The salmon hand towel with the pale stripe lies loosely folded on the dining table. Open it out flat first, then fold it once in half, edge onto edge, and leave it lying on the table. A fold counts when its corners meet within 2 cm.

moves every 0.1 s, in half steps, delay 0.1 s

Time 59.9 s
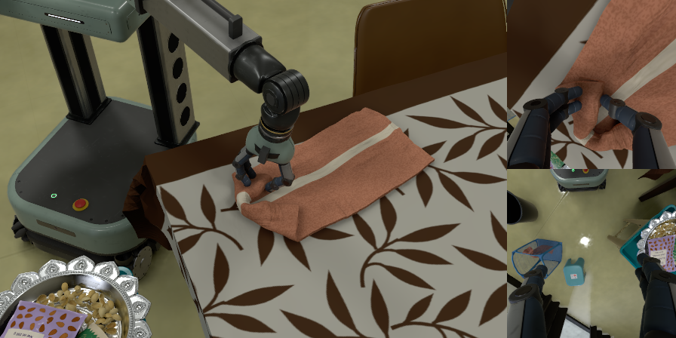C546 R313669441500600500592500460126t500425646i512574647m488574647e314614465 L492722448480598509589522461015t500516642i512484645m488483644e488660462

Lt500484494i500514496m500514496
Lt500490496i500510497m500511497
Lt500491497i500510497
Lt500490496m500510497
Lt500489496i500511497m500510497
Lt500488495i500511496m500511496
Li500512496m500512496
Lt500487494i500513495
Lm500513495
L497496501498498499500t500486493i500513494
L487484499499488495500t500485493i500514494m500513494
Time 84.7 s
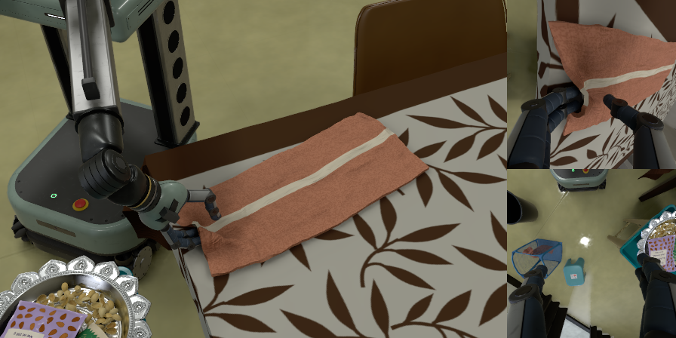C546 R313669441500600500592500460126t500425646i512574647m488574647e314614465 L466717419553582523568443546033t500526646i512475647m488476646e428664430

L498436499496500511500
L498444499491500523500
L497456498487502534500
L496466500483502541500
L497470498482502543500
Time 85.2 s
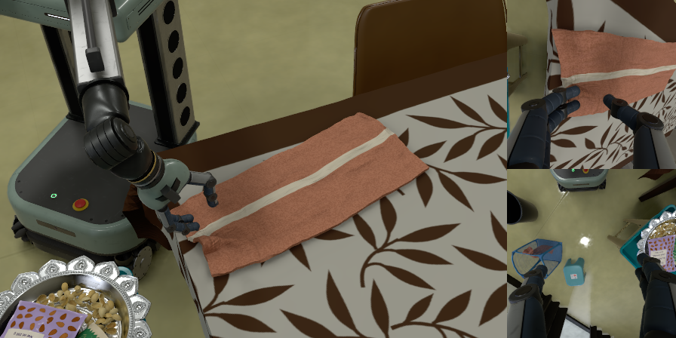C546 R313669441500600500592500460126t500425646i512574647m488574647e314614465 L465707419538591517577459549033t500526646i512475646m488476646e435651433

L497472498481502544500
L497472498481504544500
L497474498483504541500
L497476498484502535500
L497482498488502528500
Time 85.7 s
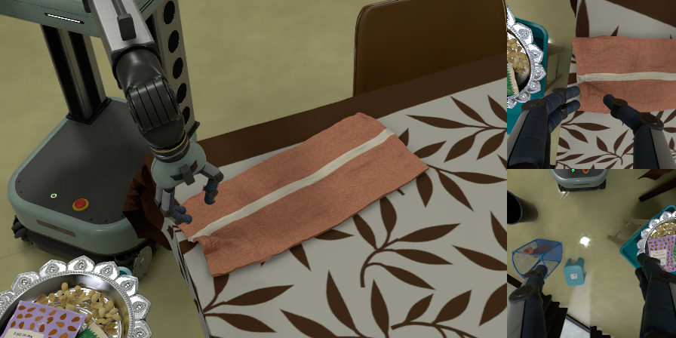C546 R313669441500600500592500460126t500425646i512574647m488574647e314614465 L464702418509599504586490551033t500526646i512476646m488476646e449642439

L497486501491500520500
hold
L499494502499500506500
hold
hold
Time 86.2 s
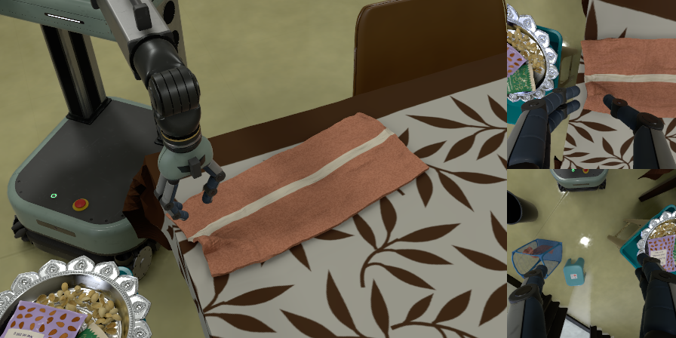C546 R313669441500600500592500460126t500425646i512574647m488574647e314614465 L463701418500600500586500551033t500526646i512476646m488476646e453641441

hold
L511508490492498493500
L521520480485498486500
L535534467477496480500
L545544459471496474500
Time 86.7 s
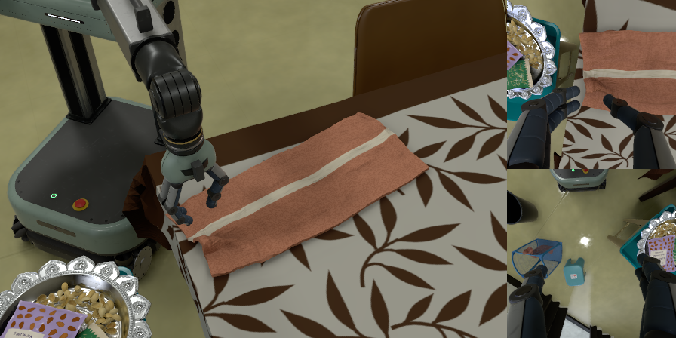C546 R313669441500600500592500460126t500425646i512574647m488574647e314614465 L467704415506600494586498552033t500526646i512476646m488476646e453643442

L550550455468494472500
L551550453466494471500
L542548460470496476500
L532546470474498480500
L520546482485498486500
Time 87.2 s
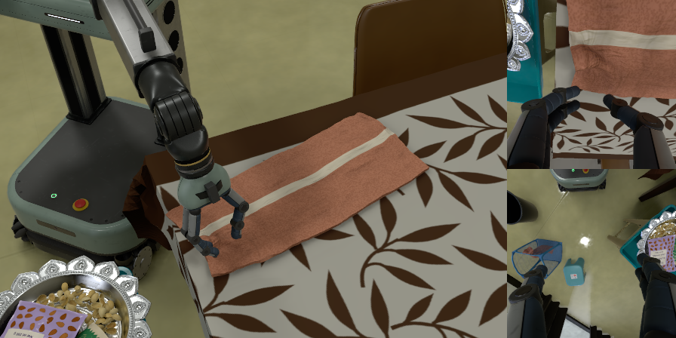C546 R313669441500600500592500460126t500425646i512574647m488574647e314614465 L477714405524594474583494555033t500526646i512476646m488476646e452656444

L510544492
L504542498
L500536500
L500524500
hold
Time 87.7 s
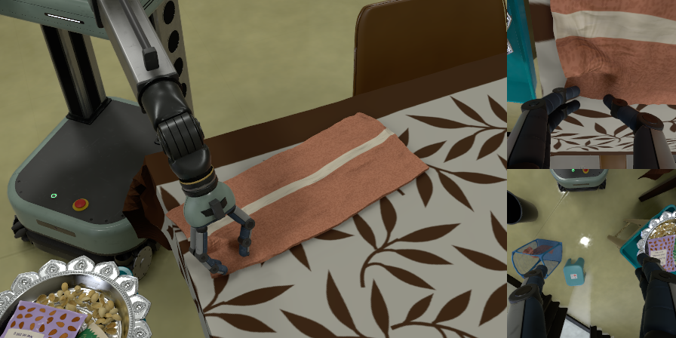C546 R313669441500600500592500460126t500425646i512574647m488574647e314614465 L478723404527592471583494556033t500526646i512476646m488476646e452664445

hold
hold
L504502493i500499501
L506502485
L510502478
L511502474i500497501
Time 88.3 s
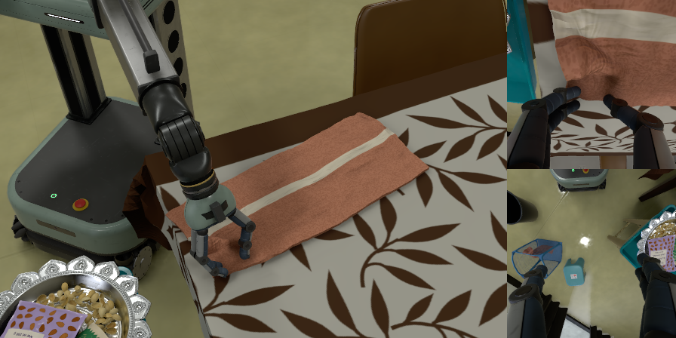C546 R313669441500600500592500460126t500425646i512574647m488574647e314614465 L479723403526592471583494556032t500526646i512477646m488476646e453664443

L512500472
L511496474i500496502
L508482482i500495502
L504466489500500500500i500495502
L498450499502500501500i500496501
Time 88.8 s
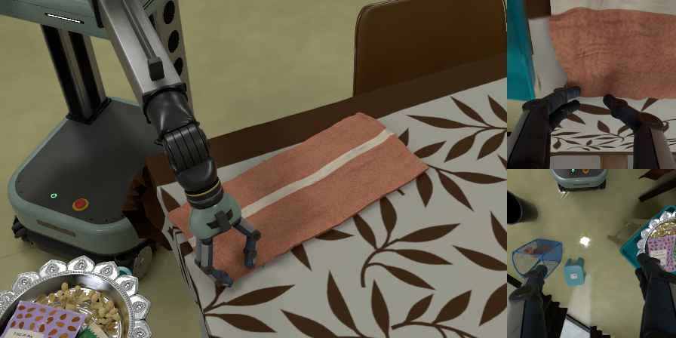C546 R313669441500600500592500460126t500425646i512574647m488574647e314614465 L481722398526592471583494556033t500526646i512475647m488476646e455662438

L490444508504500505500i500500499
L471444525512500512500i500502499
L454448543519502518500
L436448558528502523500
L429448565532502528500
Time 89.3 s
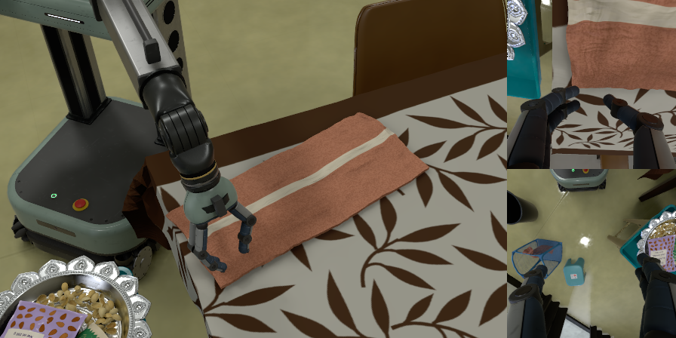C546 R313669441500600500592500460126t500425646i512574647m488574647e314614465 L476711402520595478583496555034t500526646i512475647m488476646e454651439

L432452565532502528500
L440456560529502526500
L451466548523502520500
L464474534517500515500
L479484520
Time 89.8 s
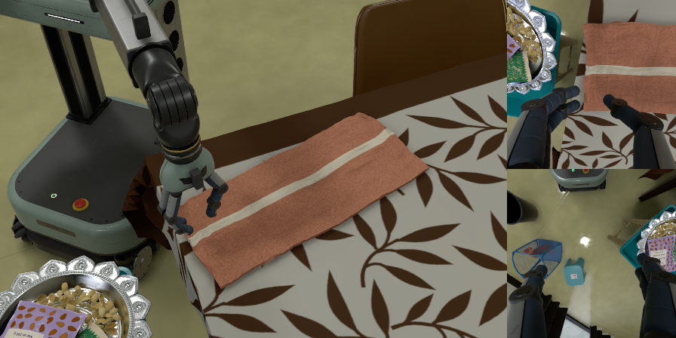C546 R313669441500600500592500460126t500425646i512574647m488574647e314614465 L463703415503600497584499554033t500526646i512475647m488476646e452643440

hold
hold
hold
hold
L499518497
L501542494500498500500
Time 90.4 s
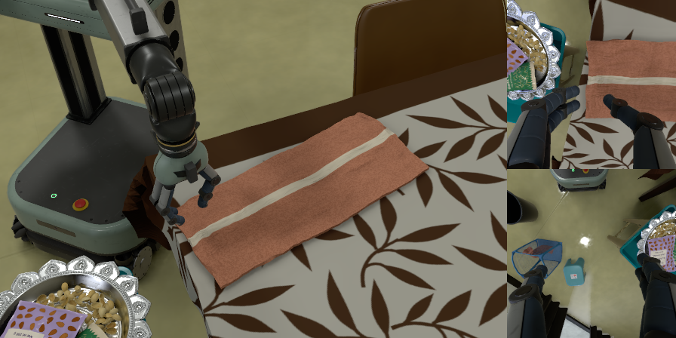C546 R313669441500600500592500460126t500425646i512574647m488574647e314614465 L461702416500600500584500554033t500526646i512475647m488476646e452642439

L503566488
L504580486500496500500
L503580488
L502576492
L499562497
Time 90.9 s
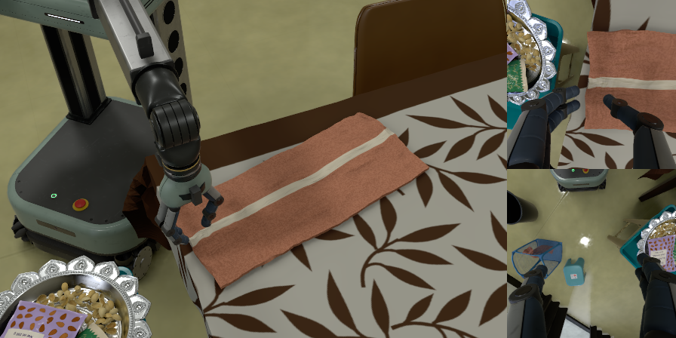C546 R313669441500600500592500460126t500425646i512574647m488574647e314614465 L462716414500600500583500555033t500526646i512475647m488476646e453655437

L500548500
L499530502
hold
hold
hold
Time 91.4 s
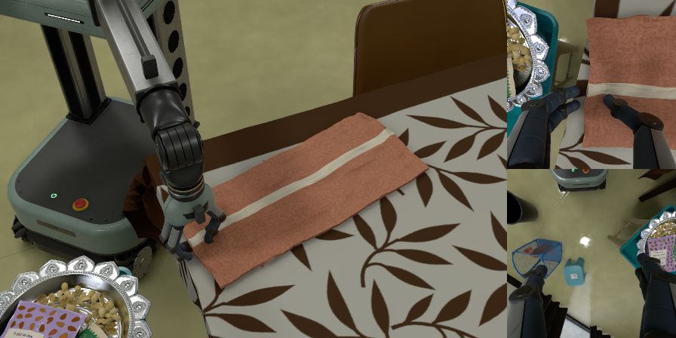C546 R313669441500600500592500460126t500425646i512574647m488574647e314614465 L462724414500600500583500556033t500525645i512475647m488476646e453661437

Lt500495500i500505500m500505500
hold
Li500505500
Lt500495500i500505500m500505500
Lt500495500i500505500m500505500
Lt500499500i500505500
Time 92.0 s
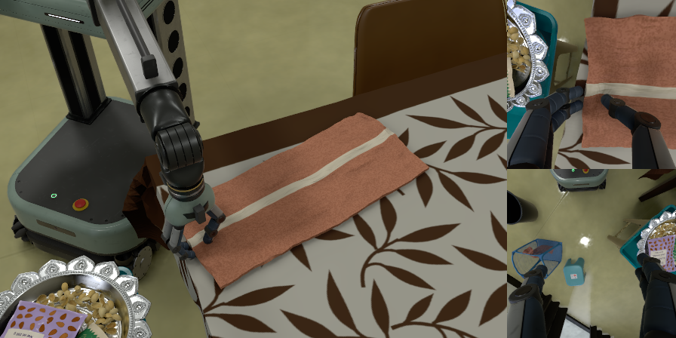C546 R313669441500600500592500460126t500425646i512574647m488574647e314614465 L463724414501600500583499556023t500522646i512481647m488482646e453661437

Lt500501500i500505500m500505500
Li500505500m500505500
Li500505500m500505500
Li500505500m500505500
Li500506500m500505500
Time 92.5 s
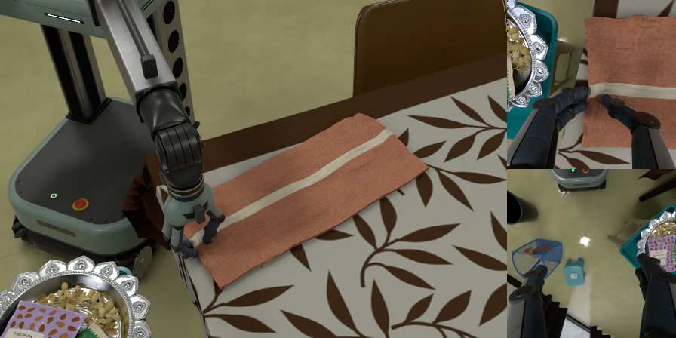C546 R313669441500600500592500460126t500425646i512574647m488574647e314614465 L462724414501600500583499556017t500522645i512488647m488489647e453661437

Li500506500m500505500
Li500506500m500505500
Li500506500m500505500
Li500506500m500505500
Li500502499m500503500
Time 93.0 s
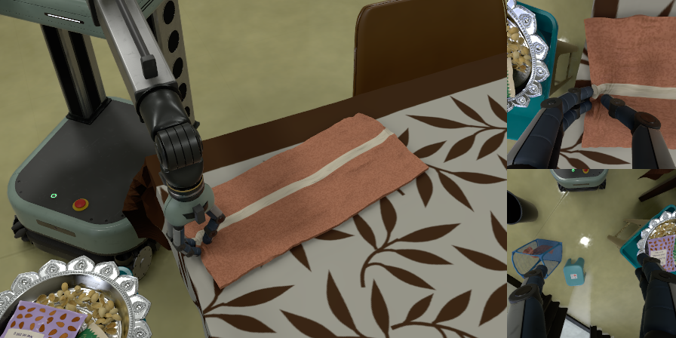C546 R313669441500600500592500460126t500425646i512574647m488574647e314614465 L462724414501600500583499556009t500522645i512496647m488495647e453661437

Lt500491497i500507496m500506497
Lt500482493i500513493m500512493
Lt500476490i500516491m500516491
hold
hold
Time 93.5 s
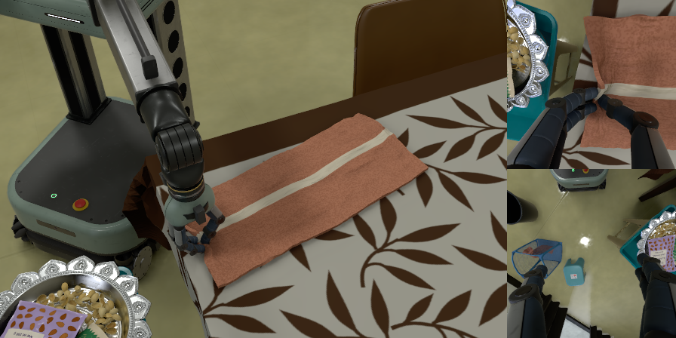C546 R313669441500600500592500460126t500425646i512574647m488574647e314614465 L463724414500600500583500556000t500517644i512502645m488502644e453661437

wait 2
L509486508495500509500
L521472515487500518500
L537458524482500527500
L545452531480500530500
L555456537478500534500i500514492
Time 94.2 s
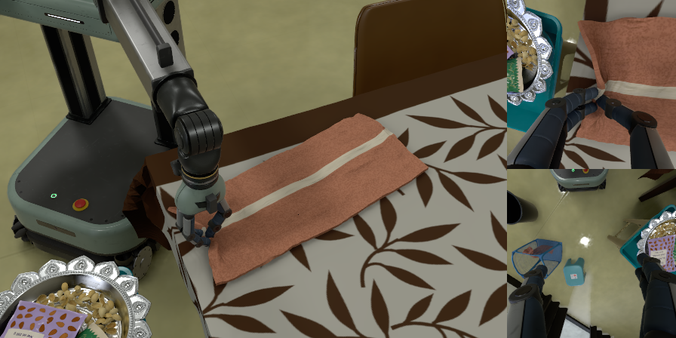C546 R313669441500600500592500460126t500425646i512574647m488574647e314614465 L467719417488599492582514555000t500516644i512502645m488502644e463657444

L563466544477500535500
L569474548473500538500
L575480551474500536500
L582484555481500524500
L587488558489500507500
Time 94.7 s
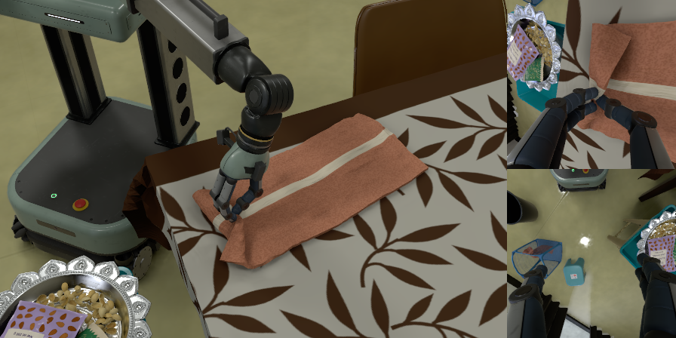C546 R313669441500600500592500460126t500425646i512574647m488574647e314614465 L481714426465591476575542550000t500516644i512502645m488502644e487657460

L591494562497498494500
L593496566501498487500
L597498568503500483500
L599498568504500481500
L599498568504500481500
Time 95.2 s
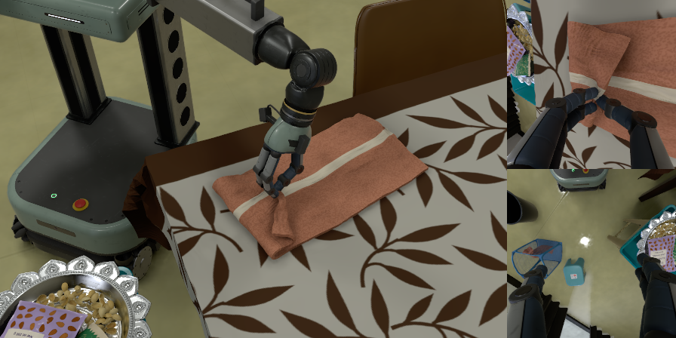C546 R313669441500600500592500460126t500425646i512574647m488574647e314614465 L501714439472593475578537550000t500516644i512502645m488502644e500656472

L598498567504500481500
L598498569502500480500
L598498567503500479500
L598498567503498479500
L596500566505498480500
